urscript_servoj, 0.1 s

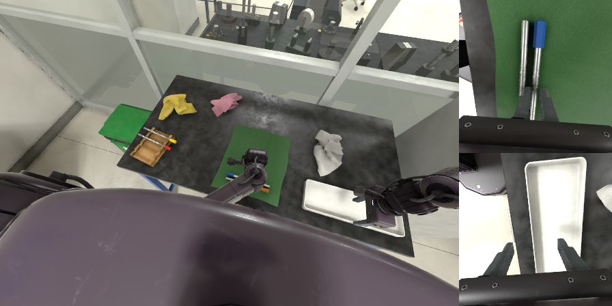R joints -49 110 7 116 -45 -6 36, 329 -389 933, 0 0 -100, 100 -4 0, 71. L joints 3 -7 -41 81 48 -86 80, 389 -5 823, 0 0 -100, 100 -6 0, 14. Torso joints 867. Base. Head 15 62. Camera 116 13 1558, 45 12 -88, 26 -97 0
servoj([-0.8528, 1.9196, 0.1191, 2.0318, -0.7797, -0.1011, 0.6311]) # right
rq_move(90) # right
servoj([0.0506, -0.1153, -0.7171, 1.4082, 0.8397, -1.4966, 1.3988]) # left
rq_move(223) # left
set_torso([0.867])
set_base([0.000, 0.000, 0.0000])
set_head([0.2610, 1.0819])

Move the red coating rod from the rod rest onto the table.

servoj([0.0722, -0.0847, -0.7568, 1.4491, 0.8676, -1.5532, 1.4069]) # left
